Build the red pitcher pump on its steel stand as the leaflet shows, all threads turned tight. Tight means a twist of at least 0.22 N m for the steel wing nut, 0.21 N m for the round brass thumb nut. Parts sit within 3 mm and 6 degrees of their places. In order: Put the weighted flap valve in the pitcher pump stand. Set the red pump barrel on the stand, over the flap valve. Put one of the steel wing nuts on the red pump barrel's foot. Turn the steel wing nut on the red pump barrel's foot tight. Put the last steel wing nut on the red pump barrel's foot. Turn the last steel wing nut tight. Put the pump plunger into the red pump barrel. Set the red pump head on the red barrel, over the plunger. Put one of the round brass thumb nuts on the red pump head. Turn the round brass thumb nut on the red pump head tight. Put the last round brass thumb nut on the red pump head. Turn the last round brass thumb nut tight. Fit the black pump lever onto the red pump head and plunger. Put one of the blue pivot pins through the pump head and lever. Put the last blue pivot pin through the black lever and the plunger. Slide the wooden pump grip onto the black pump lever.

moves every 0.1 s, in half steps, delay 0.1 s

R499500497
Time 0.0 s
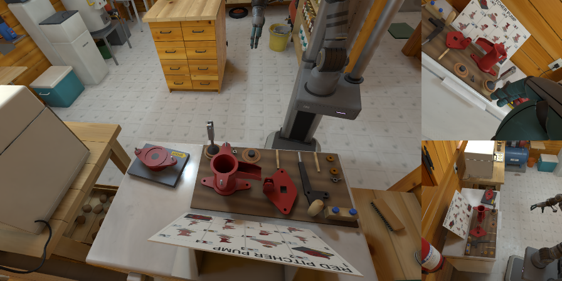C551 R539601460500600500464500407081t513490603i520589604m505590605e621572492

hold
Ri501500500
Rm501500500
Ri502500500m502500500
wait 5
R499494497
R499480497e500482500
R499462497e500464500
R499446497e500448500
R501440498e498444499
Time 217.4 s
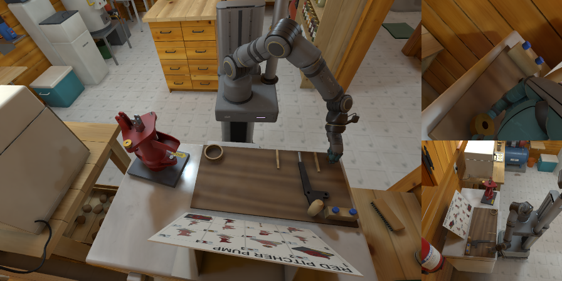C551 R604675360501600500486500401011t513523604i513556605m505536559e549576406

R496458500m500500497
R496448500
R480446501501502503500
R456450503502504507500t502516495m500500498
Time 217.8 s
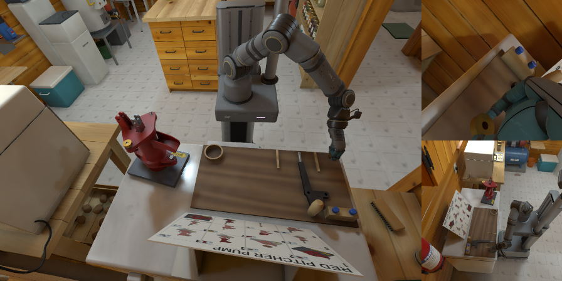C551 R603669360501600500486500401011t512522604i513556605m505536556e547573408

R421452506501508513500
R382450511501514520500
R356446512502518522500m500501499
R343444514504520523500
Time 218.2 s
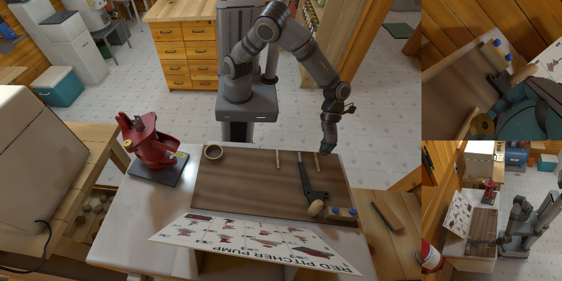C551 R590661361493600500481499402011t513523604i513556605m505536554e540566413

R337442513505520521500
R334444514506522519500
R330444513506522517500
R331444511508522514500
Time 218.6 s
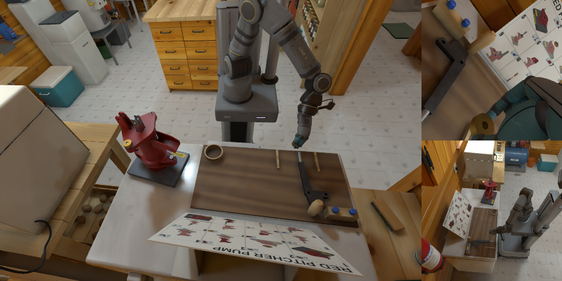C551 R563651364482598504470499405011t513523604i513556605m505537553e530557425

R331444511507522511500
R332444514505522508500
R333444518505522504500
R331442522506520502500
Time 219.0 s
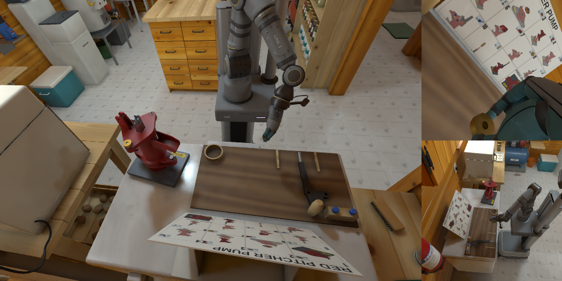C551 R535642366477597510459500409011t513523604i513556605m505537553e523553441

R333442524504520500500
R333442524503520497500
R334444527501520496500
R333442529500520494500
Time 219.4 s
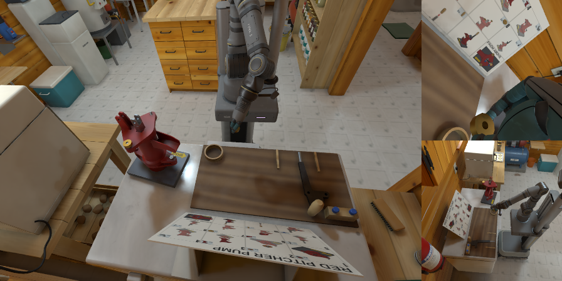C551 R508633370480597515448502414011t513523604i513556605m505537553e520554457

R332442531497520492500
R331442535495520492500
R332442537493520491500
R332442537491520490500
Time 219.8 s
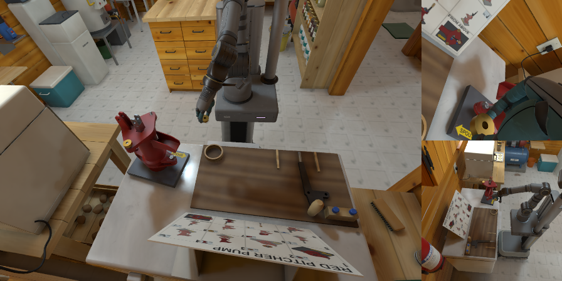C551 R481623376487598515439504421011t513523604i513556605m505537553e519555464

R334440538487520489500
R334440538485520490500
R345446531482520491500
R365458518484518492500
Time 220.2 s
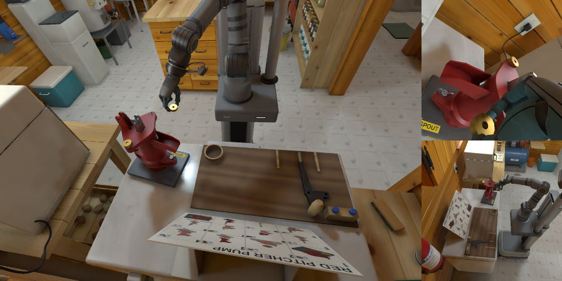C551 R454614382496600508431503428011t513523604i513556605m505537553e517555463

R395478501485514494500
R427502485491510496500
R455514483
R477514487
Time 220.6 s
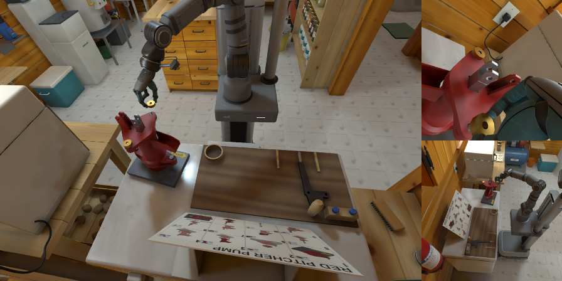C551 R437611382500600501426501433011t513523604i513556605m505537553e513553454

hold
hold
R499500497499500502500
hold
hold
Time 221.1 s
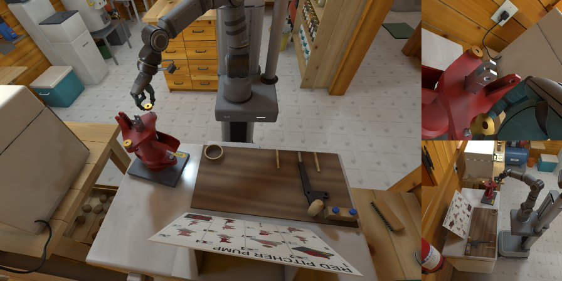C551 R435612381500600500425500434011t513523604i513556605m505537553e512553450

R500506500496500499500
R498512499495500496500
R498518499493500495500
R499518497
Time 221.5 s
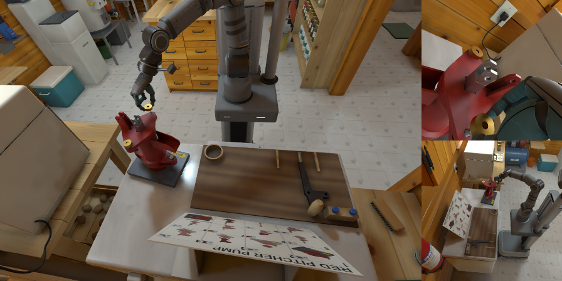C551 R435613381500600499425499434011t513523604i513556605m505537553e512553450

R501518498496500499500
R501516498
R500514500
R500514500
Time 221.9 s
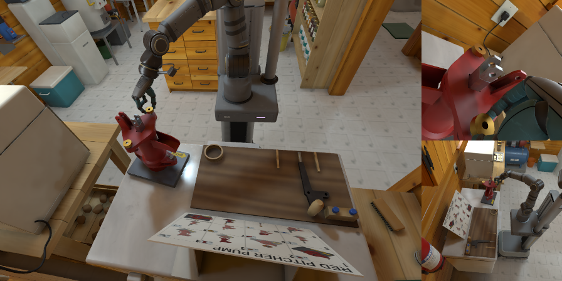C551 R435616381501600496425499434011t513523604i513556605m505537553e512553450

hold
R499504497
hold
hold
hold
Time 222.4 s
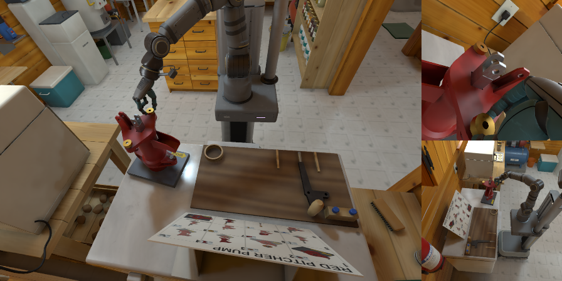C551 R435617381501600496425498434012t513522604i513556605m505537553e512553450

Rt501508498i501492498
Rt500501500i500500501
Rt500499500i500501500
Rt500499500i500502500
Rt500498500i500502499
Rt500498500i500503500
Rt500493500i500506500m500499503
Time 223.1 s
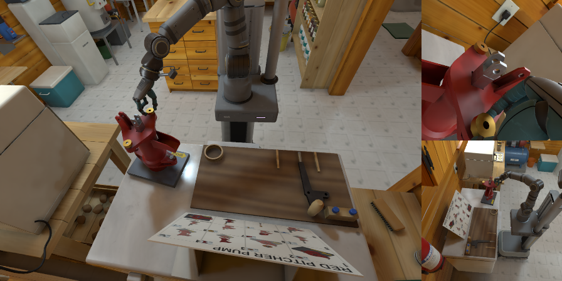C551 R435618381501600496425499434015t512520604i513558605m505537553e512553449

Rt500494500m500500505
Ri500504500m500500505
Rm500500505
Rm500500504
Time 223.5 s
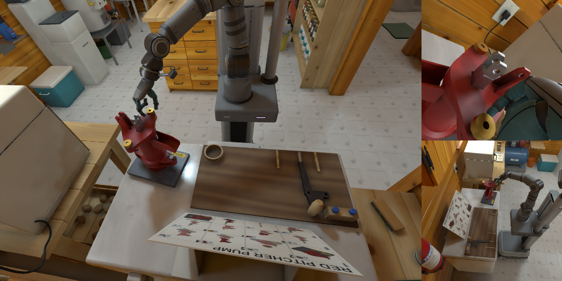C551 R435618381501600496425499434024t512514604i512564605m505537558e512553449

Rm500500503
R501500498502500501500
R501498498506500502500m500500501
R501498498507500503500
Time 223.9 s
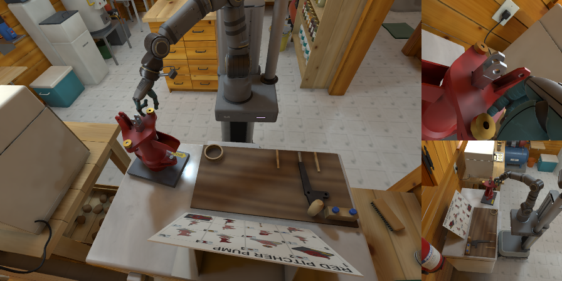C551 R435618381501600497425499434024t512514604i512564605m505537562e512553449

hold
hold
hold
hold
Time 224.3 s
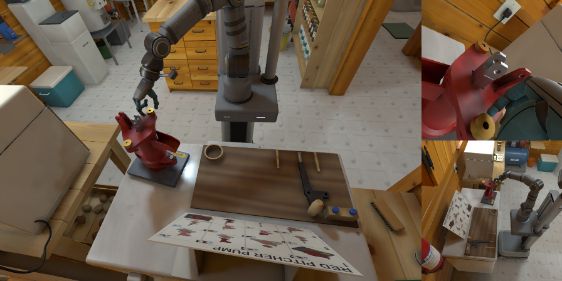C551 R435618381500600500425500434024t512514604i512564605m505537562e512553449

hold
hold
R501502496
R503502497
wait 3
R503498508
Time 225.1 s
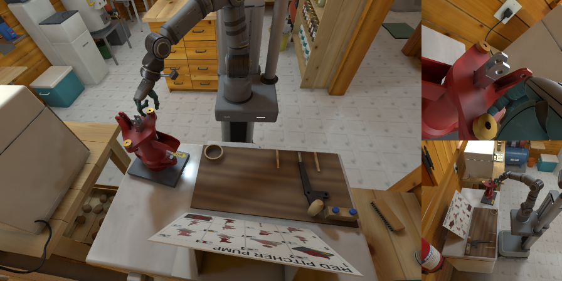C551 R436618381500600500425500434024t512514604i512564605m505537562e512553449

R506498517
R503498531
R498500540
R504500540
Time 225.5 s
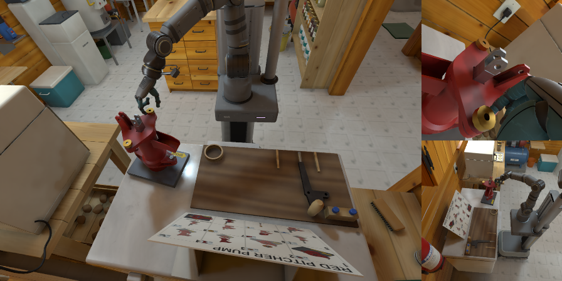C551 R436618384500600499425500434026t512514604i512567605m505537562e512553452

R517500534503500499500
R535500515
R543500493
R539500470
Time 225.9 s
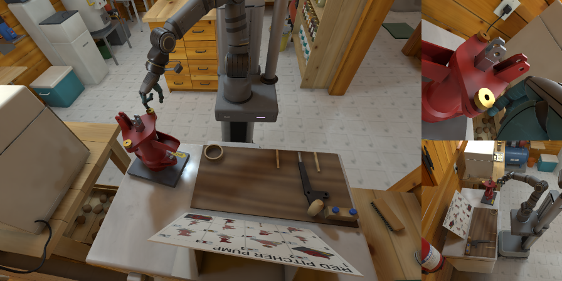C551 R439618389500600500425500434025t512514604i512565605m505537562e514554459

R531502452500498500500
R510502446i501502500
R485504454i501507501
R465502480i501508501
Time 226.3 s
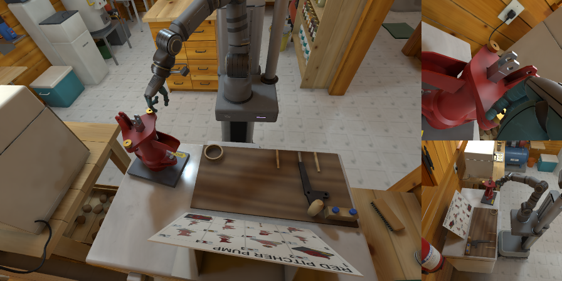C551 R444617383500600500425500434021t512514604i513558604m505536562e515554458

R454502504i500510501
R458500527i499508501
R464500544i499507500
R487500546i498500500
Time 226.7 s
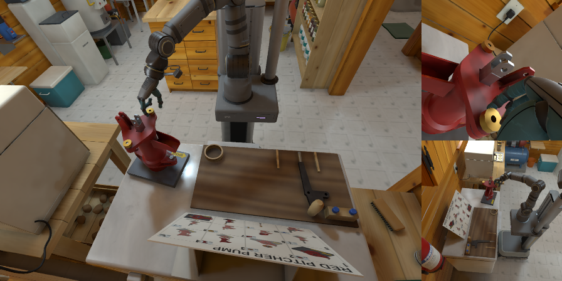C551 R438618383500600500426500433027t512514604i515571606m505537562e513553453

R509500538i498496500
R531500514i498495500
R541500492t500501500i499494500
R539500470i500495499
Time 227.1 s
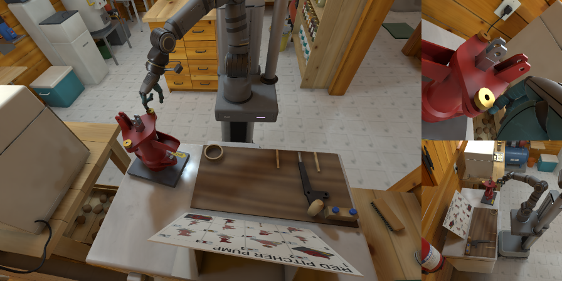C551 R439618389500600500425500433027t512513604i511569606m505537562e514554458

R533502453i502494500
R516502442i502498500
R489504451i501505501
R465502480i500507501
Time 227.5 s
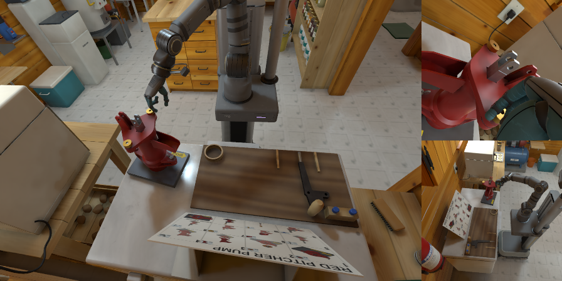C551 R444618383500600500425500434020t512514604i513558605m505536562e515554457

R454500504i499508501
R455500528i499508500
R462500543i498507500
R485502550
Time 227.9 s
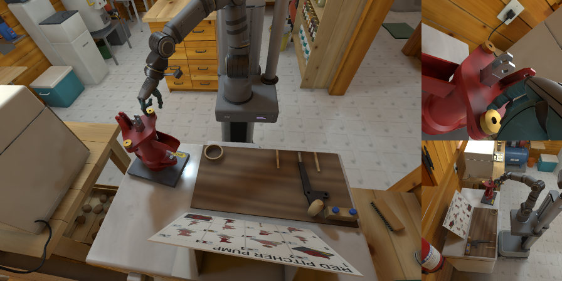C551 R438618383500600500426500433026t512514604i514570606m505537562e513553452

R511500538i498496500
R533500515i499496500
R541500492i500496500
R539500470i500496500
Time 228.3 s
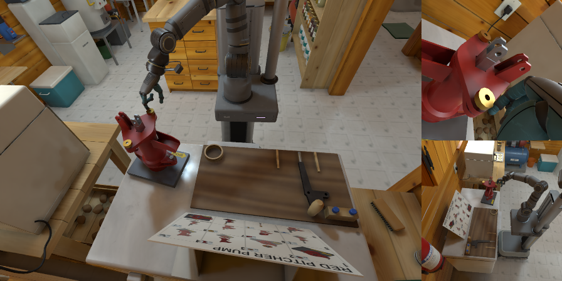C551 R439618389500600500425500433025t512514604i511568605m505537562e515554458

R531500452i502495500
R513502443
R486504452i501505501
R465504480i500507501
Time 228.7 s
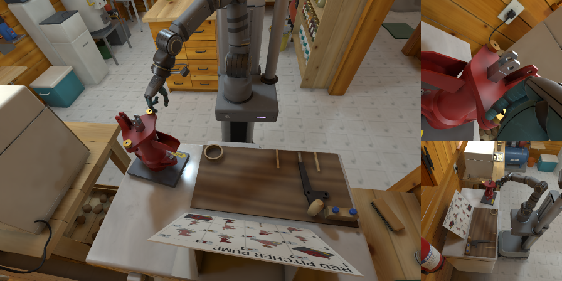C551 R444618383500600500425500434020t512514604i513558605m505536562e516554457

R456502505i500508501
R457500529i499509500
R458500542
R464502540i497501500
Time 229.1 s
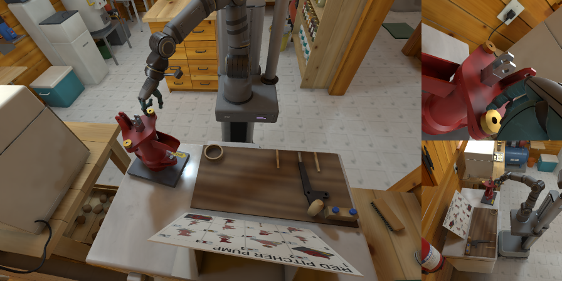C551 R438618383500600500426500433026t512514604i515570606m505537562e514553452

R474500518i498496500
R488500481i499496500
R500500455i500496500
R506500455
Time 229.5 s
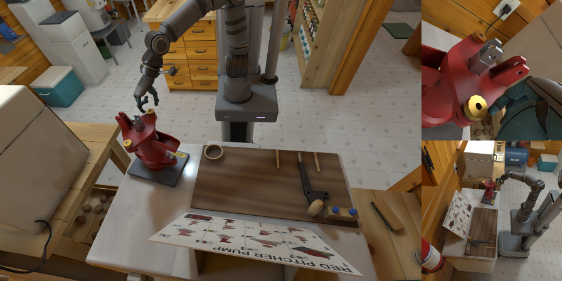C551 R434618385500600500426500433025t512514604i512567605m505537562e513553451

hold
hold
R501500496
hold
hold
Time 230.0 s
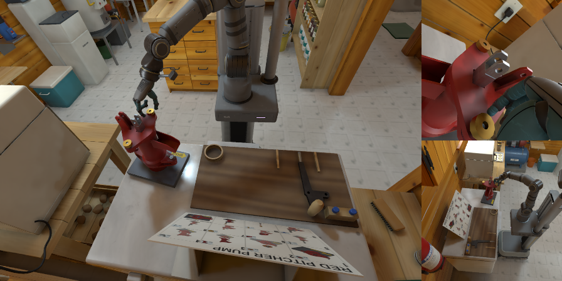C551 R435618381500600500425500433024t512514604i513565606m505537562e512553447

hold
R506500507
R509500516
R506500530
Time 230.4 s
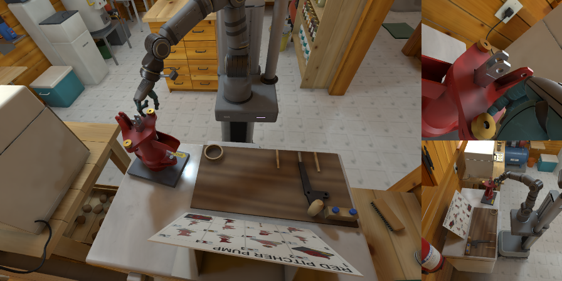C551 R436618381500600500426500433024t512514604i513565606m505537562e513553448

R500500539
R506500541
R519500535i500496500
R535500515
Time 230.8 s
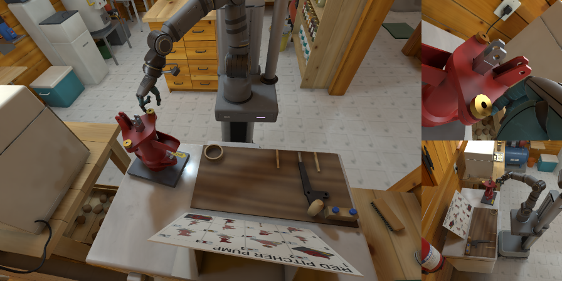C551 R437618387500600500425500433025t512514604i512566606m505537562e514553453

R543500493
R539500470i501498499
R531500452
R510502446
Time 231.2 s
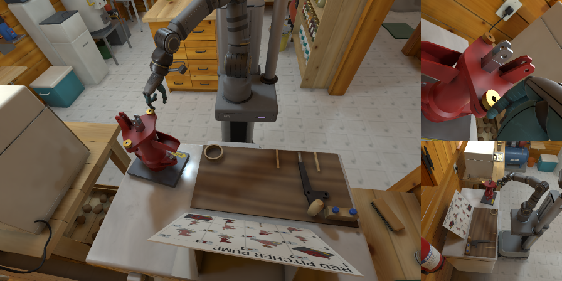C551 R443618388500600500425500434021t512514604i512559604m505536562e516554459

R485502454i501506501
R465502480i500508501
R456502505i500508501
R458502527i499508501
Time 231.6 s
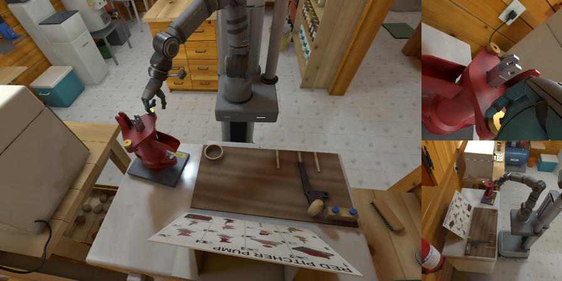C551 R442618381500600500426500433022t512514604i515561605m505537562e515553453

R464500544i499506501
R486500548
R509500538i498496500e507504543
R531500514i498495500
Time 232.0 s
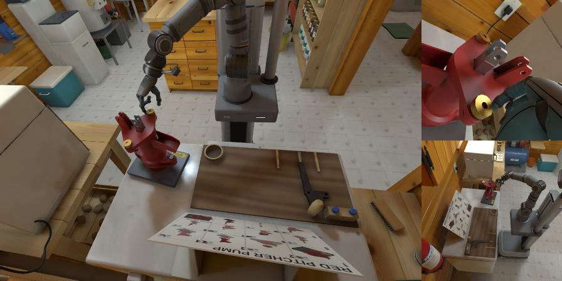C551 R437618387500600500426500433026t512514604i514571606m505537562e514553453

R541500492i498494500
R539500470i500494500
R533502453i501493500
R518502441i502494499
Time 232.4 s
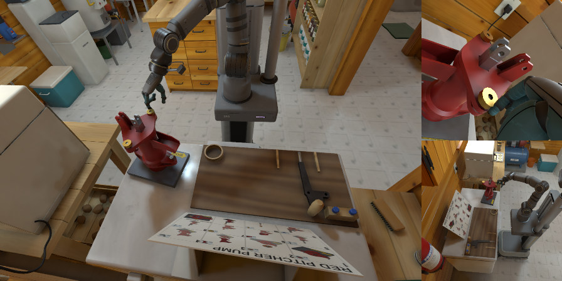C551 R441618389500600500424500435023t512514604i511564606m505536562e516554459

R497504445
R467504475i500508501
R455502506i500509501
R455498530i499511501
